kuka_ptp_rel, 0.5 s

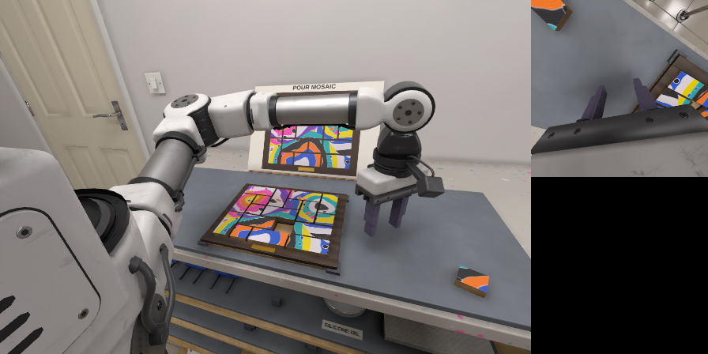R joints -24 102 83 113 76 92 50, 609 -249 67, 0 1 -100, -65 76 1, 48. Torso joints 571. Base. Camera 194 -193 389, 81 35 -47, 35 -93 -9

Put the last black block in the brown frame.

PTP_REL {A1 18.82, A2 2.50, A3 5.27, A4 -9.01, A5 -1.03, A6 -3.40, A7 -32.22}
